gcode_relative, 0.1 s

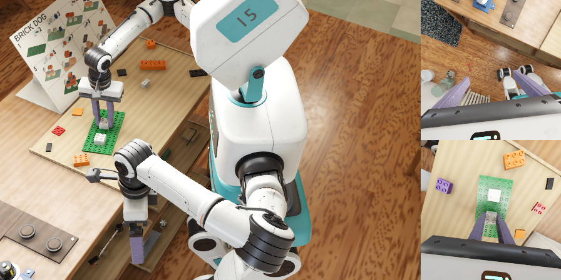R 455 -289 42, 0 0 -100, 98 -21 0, 30. L 337 283 268, 0 0 -100, 0 -100 0, 128. Base. Camera 300 973 1338, -10 -67 -74, -99 8 7

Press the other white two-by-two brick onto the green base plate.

T1 G91 G1 X0.0 Y0.0 Z-1.1 A0.0 B0.0 C0.0 S0.0
